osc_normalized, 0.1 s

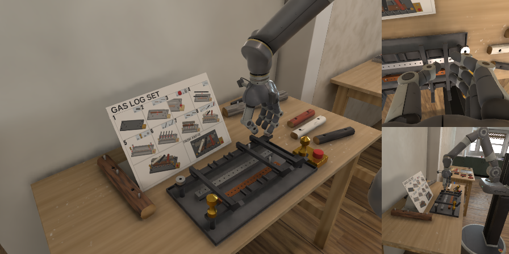R 534 21 141, -3 -10 -99, -23 -97 11, 20, tips 0 -23 176, 30 20 178, 0 21 178, -30 20 178. Base. Camera 104 698 644, 64 -54 -54, -67 -74 -6

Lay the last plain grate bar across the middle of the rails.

[0.000, 0.000, 0.000, 0.000, 0.000, 0.000, 0.73, 0.000, 0.000, 0.000, 0.000, 0.000, 0.000, 0.000, 0.000, 0.000, 0.000, 0.000, 0.000, 0.154, 0.000, 0.000]
